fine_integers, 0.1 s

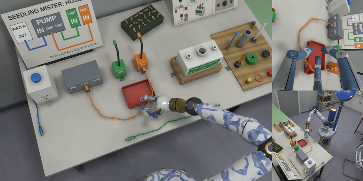R 497 -132 112, 67 46 -58, 73 -55 41, 23, tips 0 -20 147, 17 10 147, -16 10 147. Base. Camera 175 170 1242, 32 -25 -91, -58 -81 2
49676,-13242,11158,-23355,-14819,-14250,2282,0,-1965,14676,1673,971,14683,-1648,993,14705,0,0,0

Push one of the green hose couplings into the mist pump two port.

47126,-10931,10748,-21583,-16466,-13419,2275,0,-1926,14681,1621,948,14678,-1616,966,14682,20,-5,3
